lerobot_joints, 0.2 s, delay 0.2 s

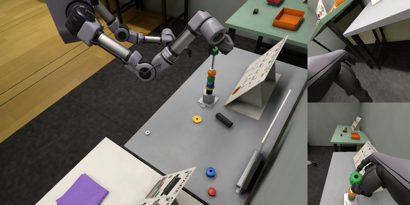R joints 46 28 88 55 -101 10, 613 -351 1066, -12 40 -91, 98 18 -5, 20, tips 15 22 124, 22 68 126, 5 45 63, -12 43 55, -28 40 51. L joints 24 -10 52 -15 -40 10, 612 171 668, 0 0 -100, -100 0 0, 96, tips 15 12 123, 26 -105 124, 5 -106 125, -16 -106 122, -40 -102 103. Torso joints 429. Base. Camera 194 -1187 1705, 8 68 -73, 97 -21 -8
{"right_j1.pos": 46.2, "right_j2.pos": 28.5, "right_j3.pos": 88.2, "right_j4.pos": 54.5, "right_j5.pos": -100.6, "right_j6.pos": 10.3, "right_grip.pos": 21, "right_thumb_x.pos": 15.3, "right_thumb_y.pos": 21.5, "right_thumb_z.pos": 124.4, "right_index_x.pos": 22.4, "right_index_y.pos": 68.3, "right_index_z.pos": 125.5, "right_middle_x.pos": 5.0, "right_middle_y.pos": 45.3, "right_middle_z.pos": 62.9, "right_ring_x.pos": -11.8, "right_ring_y.pos": 42.7, "right_ring_z.pos": 55.3, "right_little_x.pos": -27.7, "right_little_y.pos": 39.8, "right_little_z.pos": 50.8, "left_j1.pos": 24.5, "left_j2.pos": -10.1, "left_j3.pos": 51.9, "left_j4.pos": -15.5, "left_j5.pos": -40.2, "left_j6.pos": 9.7, "left_grip.pos": 100, "left_thumb_x.pos": 15.0, "left_thumb_y.pos": 12.0, "left_thumb_z.pos": 123.1, "left_index_x.pos": 25.9, "left_index_y.pos": -105.4, "left_index_z.pos": 124.4, "left_middle_x.pos": 5.0, "left_middle_y.pos": -106.2, "left_middle_z.pos": 125.3, "left_ring_x.pos": -16.1, "left_ring_y.pos": -106.3, "left_ring_z.pos": 121.7, "left_little_x.pos": -39.7, "left_little_y.pos": -102.0, "left_little_z.pos": 103.2, "t1.pos": 429.2, "forward.pos": 0.0, "left.pos": 0.0, "turn_left.pos": 0.0}

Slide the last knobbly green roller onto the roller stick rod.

{"right_j1.pos": 41.5, "right_j2.pos": 28.0, "right_j3.pos": 87.4, "right_j4.pos": 53.7, "right_j5.pos": -95.9, "right_j6.pos": 7.6, "right_grip.pos": 5, "right_thumb_x.pos": 18.0, "right_thumb_y.pos": 36.7, "right_thumb_z.pos": 121.3, "right_index_x.pos": 21.5, "right_index_y.pos": 54.9, "right_index_z.pos": 121.7, "right_middle_x.pos": 5.0, "right_middle_y.pos": 45.3, "right_middle_z.pos": 62.8, "right_ring_x.pos": -11.6, "right_ring_y.pos": 41.9, "right_ring_z.pos": 55.8, "right_little_x.pos": -27.5, "right_little_y.pos": 39.8, "right_little_z.pos": 50.7, "left_j1.pos": 24.5, "left_j2.pos": -10.1, "left_j3.pos": 51.9, "left_j4.pos": -15.5, "left_j5.pos": -40.2, "left_j6.pos": 9.7, "left_grip.pos": 100, "left_thumb_x.pos": 15.0, "left_thumb_y.pos": 12.0, "left_thumb_z.pos": 123.1, "left_index_x.pos": 25.9, "left_index_y.pos": -105.4, "left_index_z.pos": 124.4, "left_middle_x.pos": 5.0, "left_middle_y.pos": -106.2, "left_middle_z.pos": 125.3, "left_ring_x.pos": -16.1, "left_ring_y.pos": -106.3, "left_ring_z.pos": 121.7, "left_little_x.pos": -39.7, "left_little_y.pos": -102.0, "left_little_z.pos": 103.2, "t1.pos": 429.2, "forward.pos": 0.0, "left.pos": 0.0, "turn_left.pos": 0.0}
